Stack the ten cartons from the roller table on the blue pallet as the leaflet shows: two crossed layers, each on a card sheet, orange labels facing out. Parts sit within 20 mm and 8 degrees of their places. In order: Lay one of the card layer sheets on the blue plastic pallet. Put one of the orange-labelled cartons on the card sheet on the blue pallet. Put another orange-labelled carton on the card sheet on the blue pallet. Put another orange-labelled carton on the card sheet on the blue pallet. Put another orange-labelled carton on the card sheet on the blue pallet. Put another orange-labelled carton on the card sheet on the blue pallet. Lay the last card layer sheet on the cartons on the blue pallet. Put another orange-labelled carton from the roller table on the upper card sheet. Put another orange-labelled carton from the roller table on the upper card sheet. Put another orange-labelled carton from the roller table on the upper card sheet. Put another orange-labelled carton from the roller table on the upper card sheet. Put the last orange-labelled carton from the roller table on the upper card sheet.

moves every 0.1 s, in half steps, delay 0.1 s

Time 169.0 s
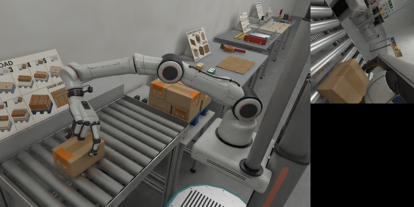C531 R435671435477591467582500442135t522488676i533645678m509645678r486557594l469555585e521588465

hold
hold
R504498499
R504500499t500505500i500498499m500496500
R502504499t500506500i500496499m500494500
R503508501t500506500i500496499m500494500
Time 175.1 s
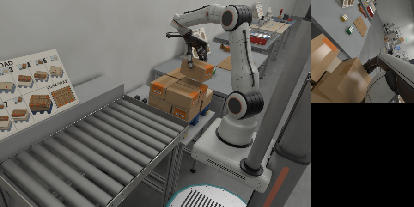C531 R580629597530591470568502574111t522501677i534634678m509633678r485561579l469560573e587541498

R568516575504484499500
R563522566504486499500
R545524549504488499500
R526520529504492499500
R512510513
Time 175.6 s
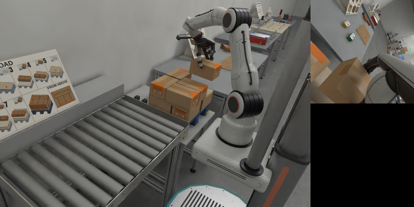C531 R596635614533591474558502581111t522501677i534634678m509633678r485561579l469560573e590544506

hold
hold
R499494498
hold
hold
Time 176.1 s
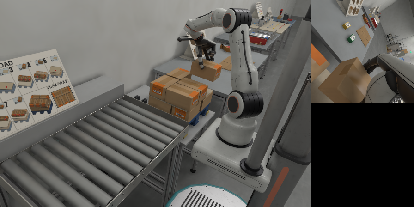C531 R597636615534591476557501582111t522501677i534633678m509633678r485561579l469560573e590544506

R499496496
hold
R499494496
hold
Rt499534499m500483499
hold
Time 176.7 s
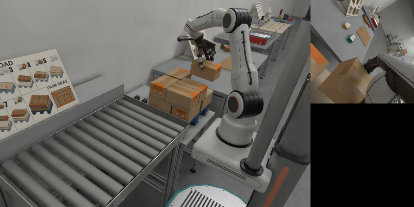C531 R596636615534591476557501582111t522501677i534633678m509633678r485561579l469560573e590544505

R499504498
R494520500498498501500
R492540501
R496556499
R499568498
R499570498
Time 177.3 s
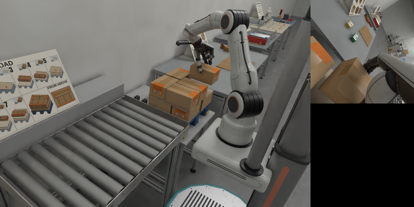C531 R595647615534591475557502582111t522501677i534633678m509633678r485561579l469560573e588547510

R496562501
R493546504
R492532502
R496524499
R497512499
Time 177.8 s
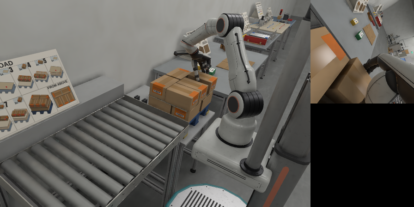C531 R594662616534591475557502582111t522501677i534633678m509633678r485561579l469560573e586552515

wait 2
Rt501532500i498483501m500484499
R501498497t501515501i499492501m500492500
Rt500499500i501500500m500500501
R501496497i500501500m500501500
R501496497500500500500t500499500i500502500m500502500
R500494500494504502500i500502500
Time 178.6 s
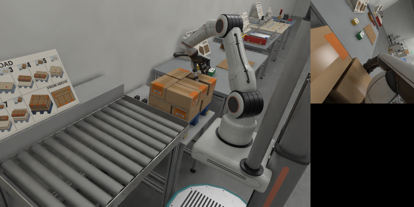C531 R594663616534591475557502582117t521497676i534636678m509636678r485561579l469560573e586552515

R501492504489508506500t500498500i500503500m500503500
R503486510483510512500t500492500i499504501m500509500r500500504l500500503
R504482511478512516500t500492500i500508500m500509500r500499506l501497507
R501480510478514516500t500493500i500505500m500506500r501495507l501498505
R497484503480512515500t500498500m500501500r500497508l501497507
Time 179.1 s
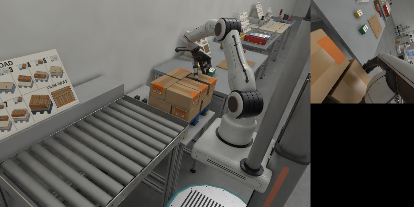C531 R593660618521588457564521574136t521488676i534645678m509645678r486559586l469558578e588559523

R488486489485508513500t500501500r500500505l501498504
R481490474492506507500r500501505l501498504
R480492469495504504500r500500503l500500502
R481494473495502504500l500500502
R491496484m499498500r500499502
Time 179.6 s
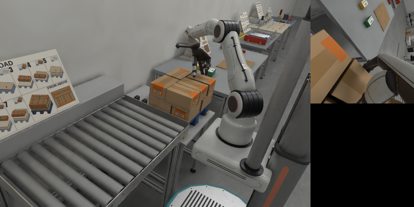C531 R588658613513585449565532569136t521488676i534646678m509646678r486558593l469556584e588559523

Rl501500501
Ri499498500
hold
R501496497m500498500
R504480501m500498500
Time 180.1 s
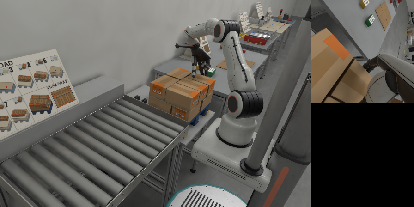C531 R588658612512585448565532568135t521489676i533645678m509645678r486557594l470556585e588559523

R506458504
R508430506
R509414503i501500500m500501500
R508406480504500494500
R504410455510500491500i500501500
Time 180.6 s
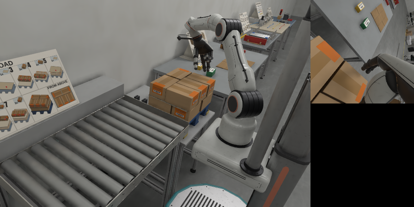C531 R590640613513585450566530569134t521489676i534644678m509644678r486557594l470556585e589555520

R503422432514500485500
R505442423515500482500
R502462434512500486500
R501474456508500491500
R502488479
